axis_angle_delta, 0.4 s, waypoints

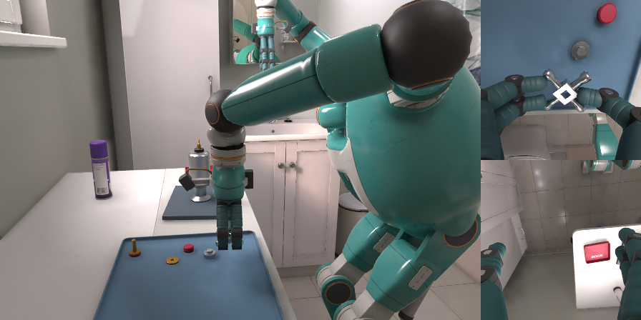R 275 -343 329, 0 0 -100, 0 100 0, 126, tips 0 -75 146, 12 74 147, -12 74 147. L 436 320 48, 0 -1 -100, -4 -100 1, 30, tips 0 25 129, 12 -22 131, -12 -22 131. Base. Camera 469 931 374, -8 -96 -28, -100 9 0

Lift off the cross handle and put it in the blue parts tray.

right position: 0.0 0.0 0.0; rotation: -0.62 0.77 0.16 0.1
left position: -0.6 2.9 -3.4; rotation: 0.16 -0.25 0.96 1.0; gripper: 1.5; thumb: 0.0 -0.7 -0.3; index: 0.0 0.7 -0.3; middle: 0.0 0.8 -0.3
base: 0.0 0.0 0.0
